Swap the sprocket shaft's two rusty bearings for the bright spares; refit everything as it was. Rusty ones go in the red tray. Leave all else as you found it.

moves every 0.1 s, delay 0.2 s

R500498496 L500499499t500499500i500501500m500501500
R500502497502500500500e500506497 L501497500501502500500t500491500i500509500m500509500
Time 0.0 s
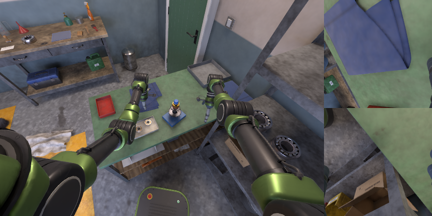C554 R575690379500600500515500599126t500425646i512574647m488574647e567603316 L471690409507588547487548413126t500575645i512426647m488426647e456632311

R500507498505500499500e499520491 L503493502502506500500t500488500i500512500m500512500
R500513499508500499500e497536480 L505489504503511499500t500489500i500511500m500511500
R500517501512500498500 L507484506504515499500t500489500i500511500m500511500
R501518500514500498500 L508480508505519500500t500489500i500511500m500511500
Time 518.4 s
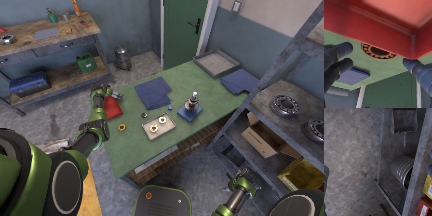C554 R608729278532591528569458558126t500425646i512574647m488574647e538653218 L412698425544582538424511564064t500542645i512460646m488460646e427630312

hold
hold
hold
hold
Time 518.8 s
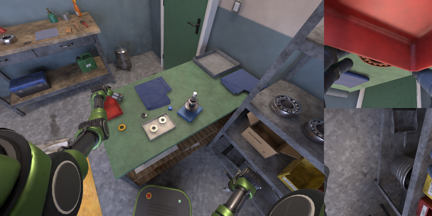C554 R608729278532591528569458558126t500425646i512574647m488574647e538653218 L412699425543582538424511564065t500542645i512460646m488460646e427630312

hold
L500491499
L500483499
L500477499
L500478498
L501484498
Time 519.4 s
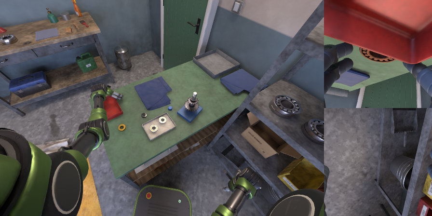C554 R608729278532591528569458558126t500425646i512574647m488574647e538653217 L412695425543582538424511564065t500542645i512460646m488460646e427631311

L501490499
hold
hold
hold
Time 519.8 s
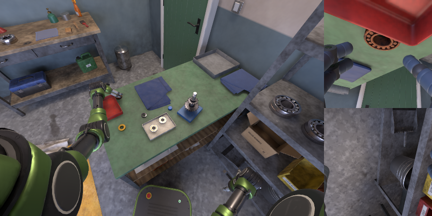C554 R608729278532591528569458558126t500425646i512574647m488574647e538653218 L412691425543582538424511564065t500542645i512460646m488460646e428632310

L500505499
L500511499499499500500
L500516499
L500516499
L500514499
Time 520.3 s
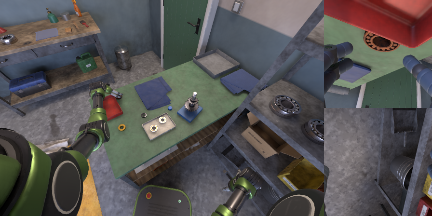C554 R608729278532591528569458558126t500425646i512574647m488574647e538653218 L412694425543582537424511564065t500542645i512460646m488460646e427631311

L500511499
hold
L501503498
L501500499
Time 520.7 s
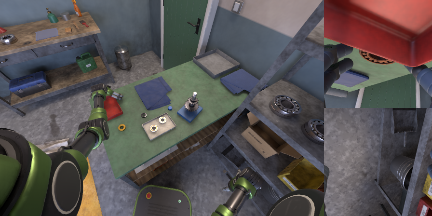C554 R608729278532591528569458558126t500425646i512574647m488574647e538653218 L412698425543582537424511563065t500542645i512460646m488460646e427629312

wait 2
Lt500499500
L501495499
L501488499
L500480499
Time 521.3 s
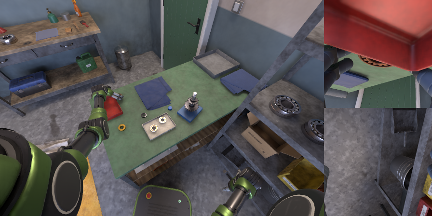C554 R608729278532591528569458558126t500425646i512574647m488574647e538653218 L412699425543582538423511563065t500542645i512460646m488460646e427629313

L500476499
L500480498
hold
L500494499
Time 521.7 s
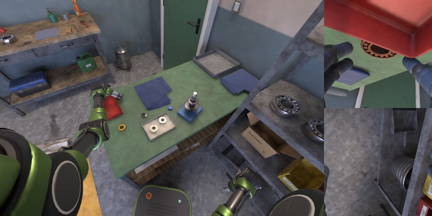C554 R608729278532591528569458558126t500425646i512574647m488574647e538653217 L412693425543582537423511563064t500541645i512460646m488460646e428631311

hold
hold
hold
L501504499
